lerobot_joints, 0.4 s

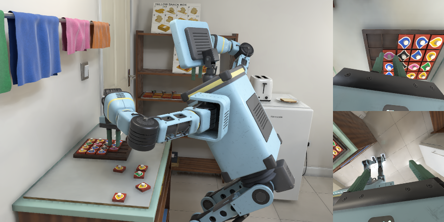R joints 38 129 33 121 143 -96 44, 311 -300 1133, 0 0 -100, 0 -100 0, 110. L joints 122 77 -78 117 96 -101 140, 430 395 918, 0 0 -100, 99 16 0, 26. Torso joints 327. Base. Camera -267 1342 1392, 41 -87 -27, -90 -43 3
{"right_j1.pos": 37.6, "right_j2.pos": 129.2, "right_j3.pos": 33.5, "right_j4.pos": 120.9, "right_j5.pos": 143.3, "right_j6.pos": -96.2, "right_j7.pos": 44.5, "right_grip.pos": 100, "left_j1.pos": 122.5, "left_j2.pos": 76.9, "left_j3.pos": -77.9, "left_j4.pos": 117.2, "left_j5.pos": 95.6, "left_j6.pos": -100.7, "left_j7.pos": 140.2, "left_grip.pos": 24, "t1.pos": 327.2, "forward.pos": 0.0, "left.pos": 0.0, "turn_left.pos": 0.0}

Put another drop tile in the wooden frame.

{"right_j1.pos": 37.6, "right_j2.pos": 129.1, "right_j3.pos": 33.4, "right_j4.pos": 120.9, "right_j5.pos": 143.3, "right_j6.pos": -96.2, "right_j7.pos": 44.5, "right_grip.pos": 100, "left_j1.pos": 122.3, "left_j2.pos": 94.6, "left_j3.pos": -74.2, "left_j4.pos": 125.2, "left_j5.pos": 99.2, "left_j6.pos": -102.7, "left_j7.pos": 131.1, "left_grip.pos": 24, "t1.pos": 327.2, "forward.pos": -0.1, "left.pos": 0.2, "turn_left.pos": 0.0}
